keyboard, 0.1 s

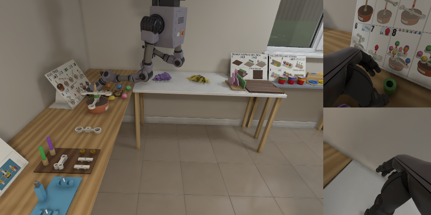R -110 526 1998, -9 99 9, 1 -9 100, 96, tips 15 -12 123, 26 105 124, 5 106 125, -16 106 122, -40 102 103. L -553 679 1445, -38 85 37, 71 0 71, 51, tips 15 -14 124, 23 -80 126, 5 -80 125, -11 -40 66, -27 -37 59. Base. Camera 733, 2 48 88, 100 -4 0

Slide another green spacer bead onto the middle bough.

L> a6 f7 w4
